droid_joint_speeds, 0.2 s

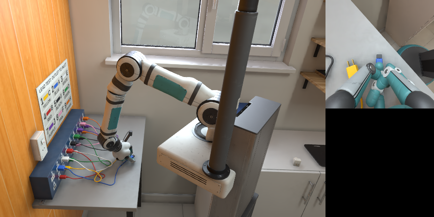R joints -20 64 102 125 -45 126, 499 2 19, -2 -63 -78, -57 65 -51, 22, tips 0 23 109, -23 9 81, 14 19 146, 4 -8 128, -23 -8 146. Torso joints 872. Base. Camera -285 824 944, 51 -71 -48, -80 -60 5

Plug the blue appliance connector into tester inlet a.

[0.00, 0.01, 0.00, 0.00, 0.00, 0.00, 0.82, 0.000, 0.000, 0.000, 0.000, 0.000, 0.000, 0.003, 0.001, 0.006, 0.000, 0.000, 0.000, 0.000, 0.000, 0.000, 0.000, 0.000, 0.000, 0.00]
